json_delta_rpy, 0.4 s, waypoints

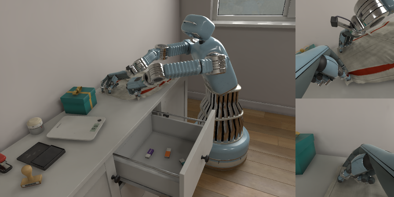R 819 207 239, 38 48 -79, 81 -59 2, 6, tips 19 73 128, 16 123 127, 7 69 82, -9 63 71, -21 60 63. L 656 344 261, -13 -20 -97, -78 62 -2, 0, tips 18 -81 126, 18 -97 128, 7 -71 80, -9 -65 58, -22 -62 51. Camera 698 1405 806, -8 -88 -48, -99 13 -7

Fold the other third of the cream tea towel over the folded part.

{"right": {"position": {"x": -0.2, "y": 3.3, "z": -10.1}, "rotation": {"roll": -0.4, "pitch": 0.5, "yaw": 0.1}, "grip": 0.00, "thumb": {"thumb_x": -1.1, "thumb_y": 13.0, "thumb_z": -6.1}, "index": {"index_x": 1.7, "index_y": -20.7, "index_z": -1.8}, "middle": {"middle_x": -0.1, "middle_y": -0.3, "middle_z": -5.9}, "ring": {"ring_x": -0.1, "ring_y": -0.6, "ring_z": -6.6}, "little": {"little_x": 1.2, "little_y": 0.1, "little_z": -6.1}}, "left": {"position": {"x": 1.2, "y": 0.7, "z": -1.6}, "rotation": {"roll": 0.6, "pitch": 0.3, "yaw": 0.1}, "thumb": {"thumb_x": -1.3, "thumb_y": -11.7, "thumb_z": -4.9}, "index": {"index_x": 2.5, "index_y": 16.4, "index_z": -5.9}, "middle": {"middle_x": -0.2, "middle_y": 1.2, "middle_z": -3.5}, "ring": {"ring_x": -0.2, "ring_y": -0.4, "ring_z": -0.1}, "little": {"little_x": 0.6, "little_y": 0.0, "little_z": -0.2}}}
